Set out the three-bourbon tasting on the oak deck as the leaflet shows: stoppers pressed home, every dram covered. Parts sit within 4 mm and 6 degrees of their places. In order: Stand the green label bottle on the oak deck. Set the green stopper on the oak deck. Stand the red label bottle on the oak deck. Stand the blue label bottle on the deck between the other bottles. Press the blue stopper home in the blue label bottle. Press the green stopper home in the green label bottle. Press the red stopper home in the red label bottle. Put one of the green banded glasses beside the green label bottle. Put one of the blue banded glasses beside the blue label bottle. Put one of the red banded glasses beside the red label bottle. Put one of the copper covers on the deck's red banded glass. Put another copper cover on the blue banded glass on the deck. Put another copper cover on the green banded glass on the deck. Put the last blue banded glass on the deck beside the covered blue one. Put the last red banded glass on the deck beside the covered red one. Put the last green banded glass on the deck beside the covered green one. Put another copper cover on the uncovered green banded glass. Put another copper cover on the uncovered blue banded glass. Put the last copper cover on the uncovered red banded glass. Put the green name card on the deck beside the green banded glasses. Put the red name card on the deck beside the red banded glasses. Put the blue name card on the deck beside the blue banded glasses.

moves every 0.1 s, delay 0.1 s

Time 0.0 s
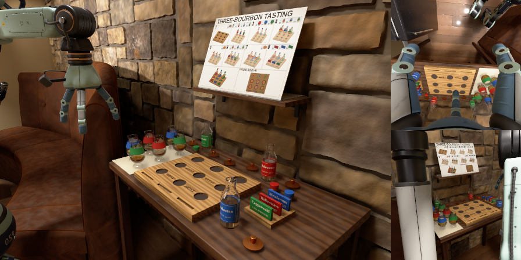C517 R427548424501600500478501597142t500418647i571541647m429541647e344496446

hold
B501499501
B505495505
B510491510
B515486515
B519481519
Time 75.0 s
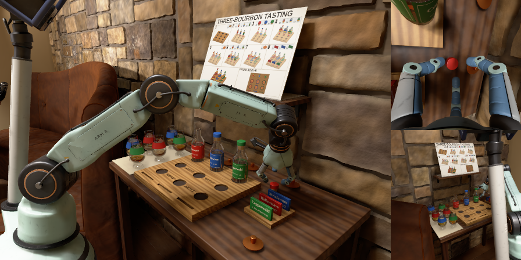C517 R568608457511589544595477523048t500468646i528516646m472517647e477531425

R500500500
hold
R501503501
R502507504
R502511506500500499500
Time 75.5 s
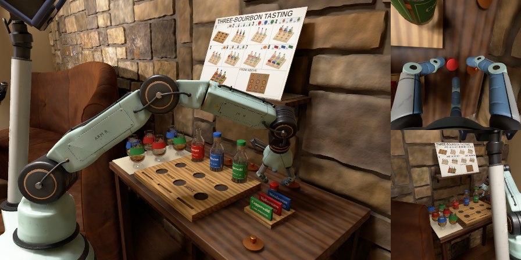C517 R569609457511589544595477523048t500468646i528516646m472517647e478532425

R502514506
R501513505
R501509504
R501505503
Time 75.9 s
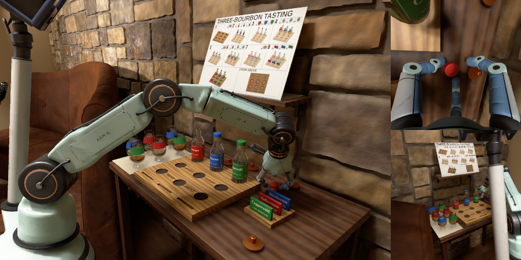C517 R569614459512589544595477523048t500468646i528516646m472517647e479534426

hold
hold
Rt500504500m503498500
Rt500510500m508495500
Rt500509500m508495500
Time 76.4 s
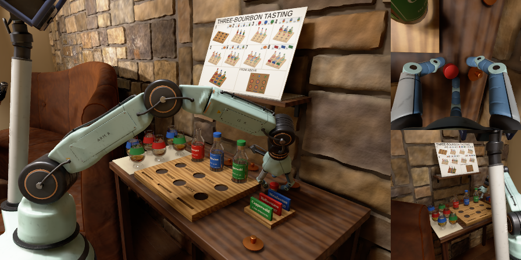C517 R570615460512589544594476523046t500470646i528516646m473516647e479534426

hold
Rm504498500
Rt500504500m505496499
Rt500505499m506494498
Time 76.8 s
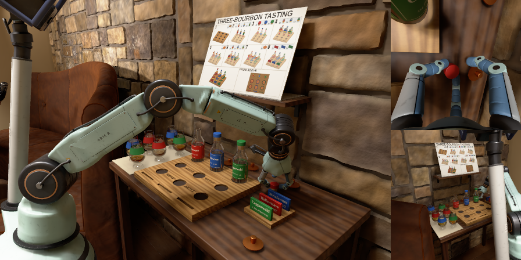C517 R570615460512589544594476523038t500476647i528516646m479513647e479534426

Rt500506499m507493497
Rt500507497m507492496
Rt500508497m508490495
Rt500508496m508489495
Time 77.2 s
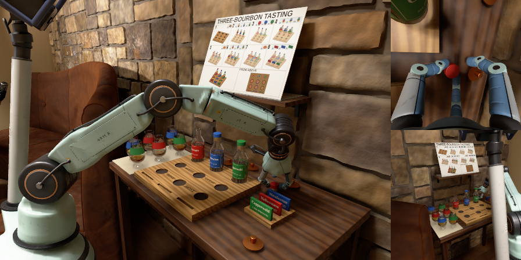C517 R570615460512589544594476523036t500477647i528516646m480513647e479534426

hold
R500499500
R499493499
R497485496501500501500
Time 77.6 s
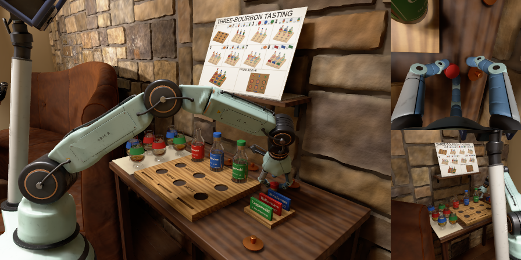C517 R569614460512589544594476523036t500477647i528516646m480513647e479534426

R489477486502499502500
R479473476502498502500
R469476470502497502500
R462483471502498502500
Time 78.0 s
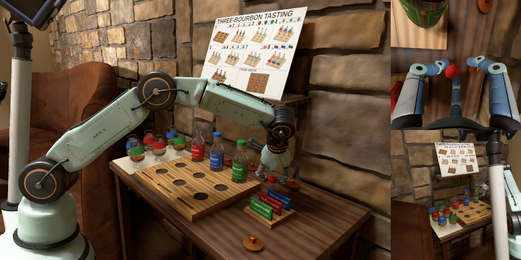C517 R563604452509588546594477524036t500477647i528516646m480513647e472524422

R455488476501499502500
R450491484
R449495498499500500500
R449498511498501500500
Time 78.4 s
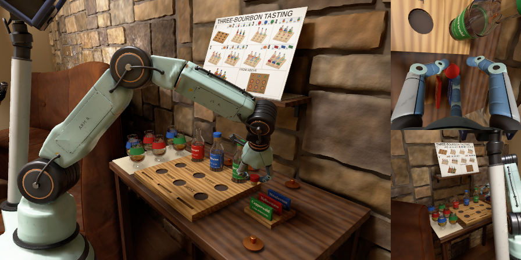C517 R543599444508587548595478524036t500477647i528516646m480513647e456509421

R452501523498501500500
R457504530498501499500
R462508535498501500500
R469511533498501500500
